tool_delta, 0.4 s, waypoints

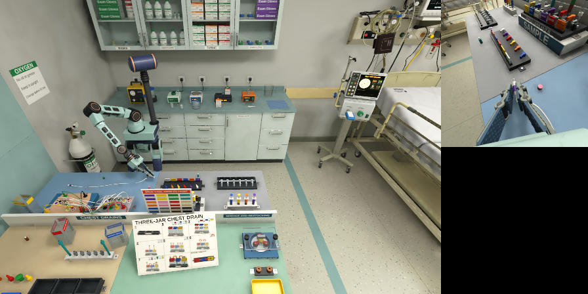R -534 1144 1210, 69 69 -23, -24 -9 -97, 10. Base. Camera 2056, 0 59 81, 100 0 0

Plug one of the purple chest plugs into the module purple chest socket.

R511594432505475449491 B500500500
